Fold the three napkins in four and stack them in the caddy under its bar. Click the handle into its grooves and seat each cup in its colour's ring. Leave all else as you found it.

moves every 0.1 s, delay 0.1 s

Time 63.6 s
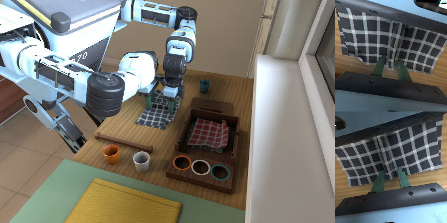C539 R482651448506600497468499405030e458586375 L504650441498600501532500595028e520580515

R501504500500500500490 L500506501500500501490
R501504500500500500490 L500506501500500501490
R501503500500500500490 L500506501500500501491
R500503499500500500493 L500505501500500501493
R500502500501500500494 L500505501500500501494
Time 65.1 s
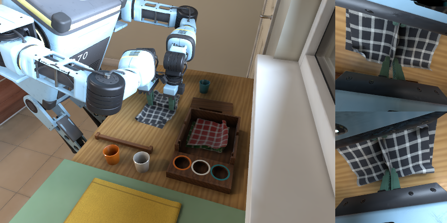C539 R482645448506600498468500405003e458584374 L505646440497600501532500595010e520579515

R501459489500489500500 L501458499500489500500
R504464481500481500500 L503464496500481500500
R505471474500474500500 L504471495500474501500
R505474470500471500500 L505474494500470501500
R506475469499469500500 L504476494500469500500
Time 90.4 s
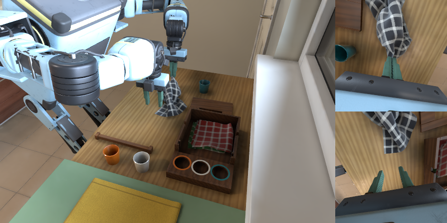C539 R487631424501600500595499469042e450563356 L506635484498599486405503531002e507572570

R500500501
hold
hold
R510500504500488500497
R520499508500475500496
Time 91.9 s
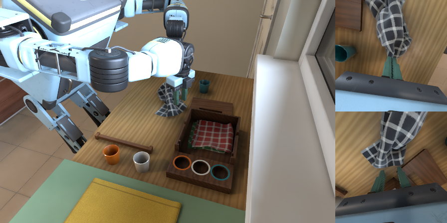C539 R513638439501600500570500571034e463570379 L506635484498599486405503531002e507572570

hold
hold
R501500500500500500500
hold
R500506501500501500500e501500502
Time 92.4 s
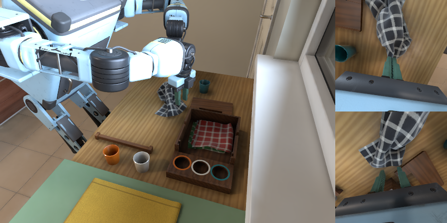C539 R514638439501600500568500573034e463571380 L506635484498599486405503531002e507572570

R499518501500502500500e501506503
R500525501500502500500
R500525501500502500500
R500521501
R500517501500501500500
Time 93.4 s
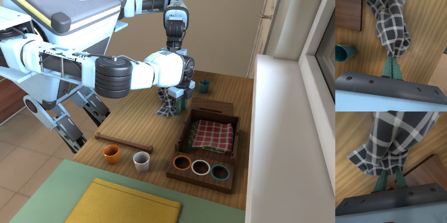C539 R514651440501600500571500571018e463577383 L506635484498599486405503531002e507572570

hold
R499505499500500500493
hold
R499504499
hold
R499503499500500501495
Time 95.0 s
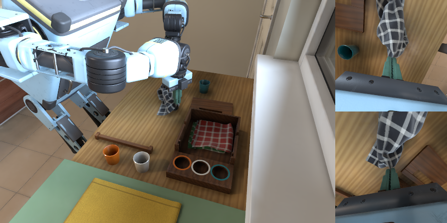C539 R508636437501600499583499556002e462569377 L505627483500599490405503531002e509569567

R474465484500522501500e485476473 L492476494502500499500
R472465483500524501500e484474475 L491476493503500499500
R469467484500524501500 L490477493503500500500
R467470485500524502500 L488478493503500501500
R465472486501524503500 L485479493503500501500
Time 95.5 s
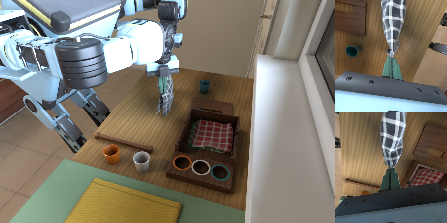C539 R493617428501600499598499517002e454557363 L500615480500600494405502531002e512563560

R462473487501524503500 L482479492503500502500
R461475489501524503500 L480480491503500502500
R460476489500524504500e478482482 L480480491503500502500e506483478
R469481491500519504500e482484487 L485485493503501502500
R485491496500510502500e491492494 L493493497
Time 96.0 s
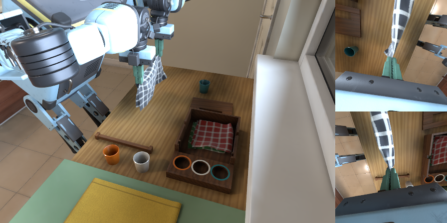C539 R473604421497600501596503473002e442548351 L490604475498600500405498531002e516556550

R497498500
hold
L500500500
hold
hold
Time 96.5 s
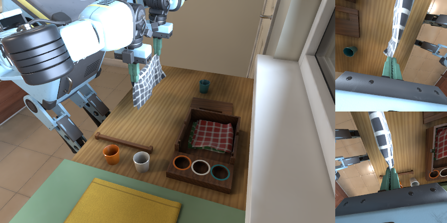C539 R471602421496600501595504468002e440546349 L489603475497600501405497532002e517554548

hold
hold
hold
hold
hold
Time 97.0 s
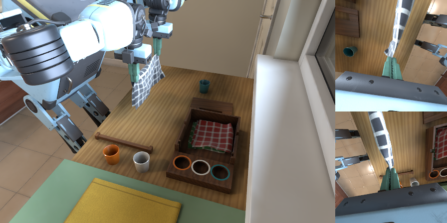C539 R471602421496600501595504469002e440546349 L489603475497600501405497532002e517554548

hold
hold
hold
hold
hold
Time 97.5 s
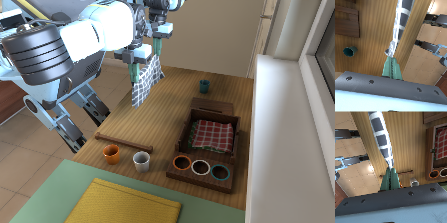C539 R471602421496600501595504469002e440546349 L489603475497600501405497532002e517554548

hold
hold
hold
hold
hold
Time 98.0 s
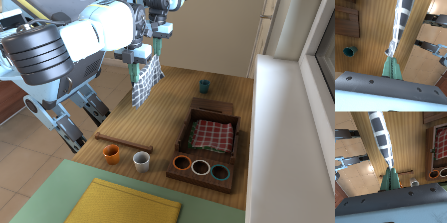C539 R471602421496600501595504469002e440546349 L489603475497600501405497532002e517554548

hold
R493512502501500503500 L493511503501500503500
R486523503502500506500 L487523506502500505500
R483529503503500507500 L485529507502500506500
R487528502503500506500 L488528506502500507500
R504526498502500505500 L504526500501500505500
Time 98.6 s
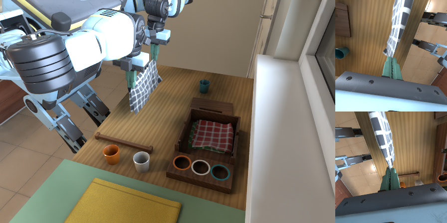C539 R467611422489599503594511469002e441551348 L485611477491600503405491531002e517559548

R523523492e505513502 L523524493501500503500
R533522488500500502500e507512505 L533522490501500502500
R535522487500500502500e508513506 L536522489501500502500
R535523487500500503500e511514510 L536523488501500502500
R535525487500500503500e512515512 L535525489501500502500
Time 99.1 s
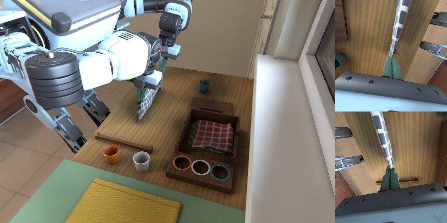C539 R478623418483598506593518469002e444560350 L495624474484599505406483531002e518567548

R533527488501500502500 L533527490501500502500
R530530489501500501500 L531530491501500502500
R527530490500500501500 L527530492
R524530491499500501500 L524530493500500501500
R521530492500500501500 L521530494501500501500
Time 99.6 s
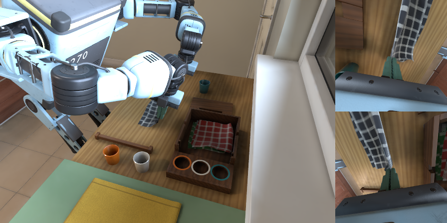C539 R494638412478597508592523470002e450570356 L512639468479598507407478531002e519574542

R518528492500500501500 L518528495501500501500e502509486
R511517495 L511517497e501505493
L505505499e500502499
hold
hold
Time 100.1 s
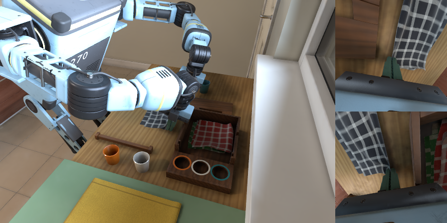C539 R502649410476597508592525470002e453577362 L519649466477597507408476530002e519579537

R500500499500500500520 L500500500500500500520
hold
hold
hold
R500496501499501499500 L501497499500501499500
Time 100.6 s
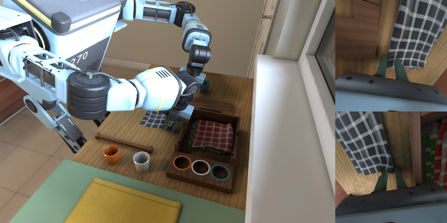C539 R502649410476597508592525470022e453577361 L519649466477597507408476530022e519579537

R499484503498504496500e498485494 L504484497498504496500
R496471508497508493514e494476489 L506472494496508493513
R485472517497516492500e492478487 L504473493495515493500
R474481526497523493516 L500481491495522494516
R467488530497527494500 L498488490495526495500
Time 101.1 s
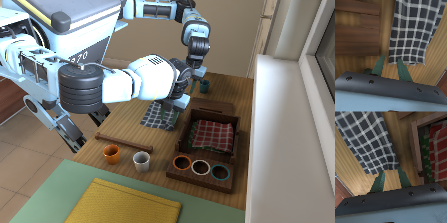C539 R499640414487599506589515457036e451569357 L521640464486599505411486543035e520574538

R465489532498528494511 L498489489494528495511
R464491532498529494500e502488502 L496491489494529496500e501493497
R467492532498530495505 L495492488495529496505
R477495530498530497500 L493495485496529497500
R489499528499530498500 L490499482497530498500
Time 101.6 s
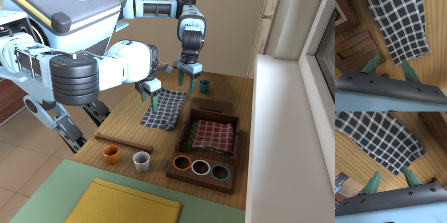C539 R482635429501600504561503421062e450563357 L520635459495600500440497580062e520571536

R502504525499531499500 L488504479498530499500
R510507524500531500500e516505526 L486507477499530499500
R515508522500530500500 L486508478500529500500
R515509519500529500500 L486508481501529500500e500502474
R513509515501527500500 L487509485501527499500e500501479
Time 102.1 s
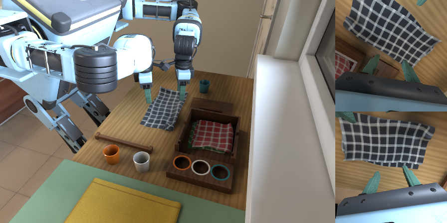C539 R481636444506600499502499400062e459565370 L513637447497600499498501600062e521573525

R511509512501524500500 L489509488500524499500e499503483
R507506507500515500500 L493506494500515500500e499503491
R503502502500505500500 Le500500498
R500500500
hold
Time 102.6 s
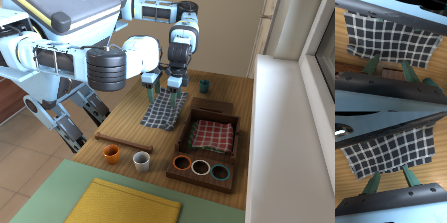C539 R486640449506600498469499405062e462568377 L508640442498600501532500595062e521574517

L500499499
hold
R501506499 L501506500500499500500
R503516499500498500500 L503516501500498500500
R504522499500497500500 L503522502500497500500
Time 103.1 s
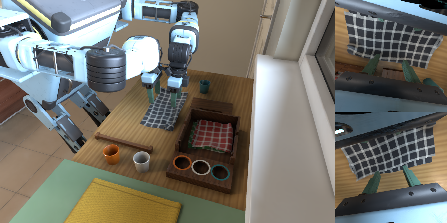C539 R486641449506600498469500405062e462569377 L508641442498600501531500595062e521574517

R503521499 L503521501
R501518499500499500500 L501518501500499500500
R501515500 L500515500
R501510500500500500489e500502501 L500510500500499500490
L500507501
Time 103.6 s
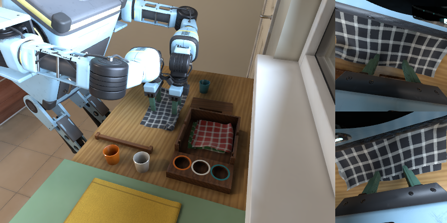C539 R487651449506600498472500404063e462575378 L509650442498600501528500596062e520580517

R500505500500500500490 L501507501500500501490
R500505500501500500490 L500507501500501501490
R500505500501500500490 L500507501500500501490
R500505499500500500490 L500507501500500501490
R501505500500500500490 L500507501500500501490
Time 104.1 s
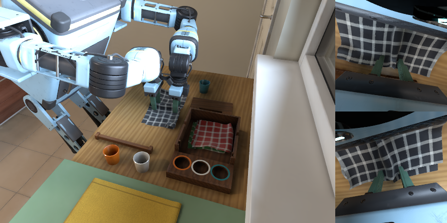C539 R487651449506600498472500404042e462575378 L509651442498600501528500596036e520580517

R501505500501500500490 L500507501500500501490
R500505499501500500490 L500507501500500501490
R500505499500500500490 L500507501500500501490
R500504499500500500490 L501506501500500501491
R500504500500500500492 L501506501500500501492
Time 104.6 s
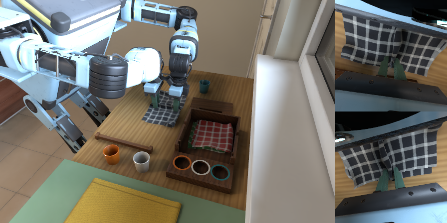C539 R487651449506600498472500404015e462575378 L509651442498600500528500596016e520580517

R500504499500500500493 L501505501500500500495
R500504500500500500495 L501505501500500500495
R500504500500500500495
hold
hold
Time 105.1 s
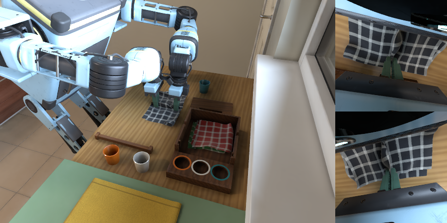C539 R488651449507600498473500404003e462575378 L509650442498600500529501596005e520580517

hold
R499483500 L501485501501499500500
R499463499 L502465501501498500500e503479503
R500454495500496500500 L502455499500495500500e503474503
R500458490500489500500 L501457497500490500500e502478502
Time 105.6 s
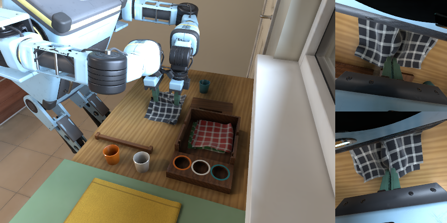C539 R488641448507600498473500404003e462570377 L510641442497600501526500596003e521576518

R501465481500481501500 L501463495500481500500e501482500
R502471474500475501500 L502469494500474500490e501485500
R503473470500471500500 L502472493499471500500e500486498
R503475469500470500500 L501475492499470501500e500487497
R505479468499469500500 L500478490500469501500
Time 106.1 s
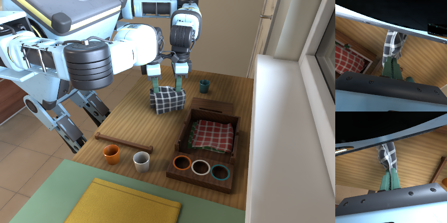C539 R489623436507600501515500401003e456560366 L510623439498600498485502599003e521567518

R506486467499469500500 L499485489500469501500
R509490466499469499500e482496478 L498490484500469500500
R511497464499469500500e483500480 L496497481500469500500
R512500463499469500500e484502482 L495500479499469500500
R512502463499469500500 L495501479499469500500
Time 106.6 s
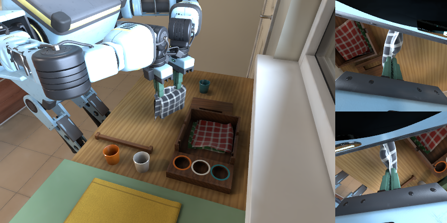C539 R494617418505600503567499426003e446557353 L508617431499600496433502574003e521562511

R513501464499470499500 L497501479499470500500
R515502465499472499500 L500502480499473500500
R523506469499478498500 L510506482499479499500
R531510475498486498500 L523510483499486498500
R538514480498493497500e512506511 L535515485499493497500e497505489
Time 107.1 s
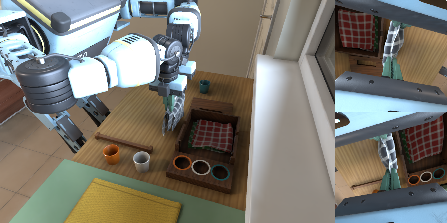C539 R503619400504600505594498465003e440561347 L510619420502600493406504535003e519563502

R542517483498498496500e515506515 L542518487499497496500e497506488
R543519484497500495500 L544520488499500495500e497509488
R543522484497500495500 L544523488499500495500e496512487
R541524485497501495500 L542525489499500495500e494514487
R538523486497501494500 L540525490499500494500e493514485
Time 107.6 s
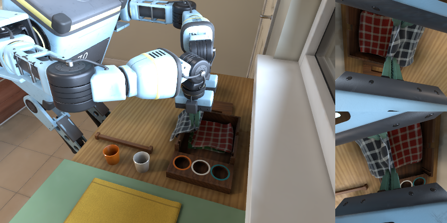C539 R526629391511599502595491470003e449566355 L532629412509599491405511530003e517568495

R534525487497500494500 L536526492499500494500e493514485
R530526488497500494500 L532527493499500494500
R527523489497501494500 L529525494499501493500
R523521490498501495500 L525522495499501494500
R514513493498501497500 L516514498500500496500
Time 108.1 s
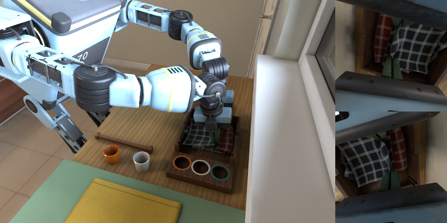C539 R542642386520598500593481470003e456575366 L548642406518598488407521530003e513576486

hold
R501500498
hold
hold
R500500500499500500515 L502501502501500500515
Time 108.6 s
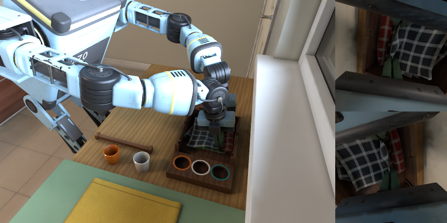C539 R545644385522598499593479470003e458577370 L551644405520597487407523530003e511578484

R502499501499500499522 L503501500500500499522
R510497499498501493500 L509498496498500493500
R516492497496501489516 L514492494497500489510
R508479498 L508479498
R495467503500500499500e495479488 L496467503500500499500
